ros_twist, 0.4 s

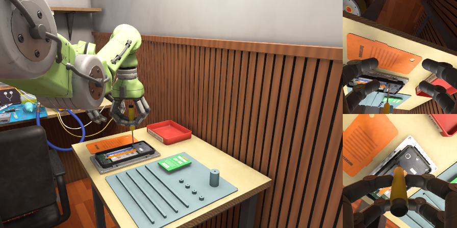R 492 162 922, 0 0 -100, 65 -76 0, 11, tips 18 -14 130, 18 13 130, -18 6 129, -18 -6 129. L 505 323 895, 9 -42 -90, 98 21 0, 60, tips 19 38 139, 18 -38 138, -18 -38 138, -18 38 138. Base. Camera 116 -478 1218, 61 72 -34, 76 -65 0

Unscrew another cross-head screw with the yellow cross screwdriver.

right_twist: {linear: {x: 0.007, y: -0.005, z: 0.005}, angular: {x: 0.00, y: 0.00, z: 0.46}}
right_gripper: {position: 0.000}
right_thumb: {thumb_x: 0.000, thumb_y: 0.000, thumb_z: 0.000}
right_index: {index_x: 0.000, index_y: 0.000, index_z: 0.000}
right_middle: {middle_x: 0.000, middle_y: 0.000, middle_z: 0.000}
right_ring: {ring_x: 0.000, ring_y: 0.000, ring_z: 0.000}
left_twist: {linear: {x: 0.000, y: 0.000, z: 0.000}, angular: {x: 0.00, y: 0.00, z: 0.00}}
left_gripper: {position: 0.060}
left_thumb: {thumb_x: 0.000, thumb_y: 0.000, thumb_z: 0.000}
left_index: {index_x: 0.000, index_y: 0.000, index_z: 0.000}
left_middle: {middle_x: 0.000, middle_y: 0.000, middle_z: 0.000}
left_ring: {ring_x: 0.000, ring_y: 0.000, ring_z: 0.000}
cmd_vel: {linear: {x: 0.000, y: 0.000}, angular: {z: 0.000}}
